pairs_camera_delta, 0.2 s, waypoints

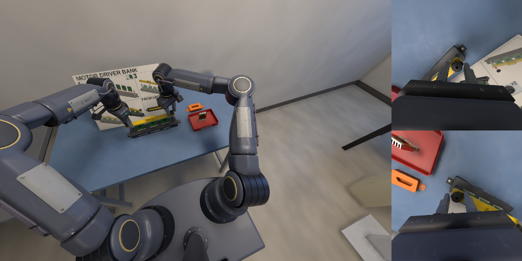R -134 -105 722, 0 56 83, -60 66 -45, 35. L -355 -38 677, 0 56 83, -87 -41 27, 35. Base. Camera 646, 0 -56 -83

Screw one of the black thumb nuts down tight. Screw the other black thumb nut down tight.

R: position x=+0 y=+0 z=+0 rotation rx=-0.1 ry=+0.0 rz=-0.1 grip=-35 | L: position x=+1 y=+0 z=+0 rotation rx=+0.0 ry=+0.0 rz=-0.1 grip=-35 | base forward=+0 left=+0 turn_left=+0.0
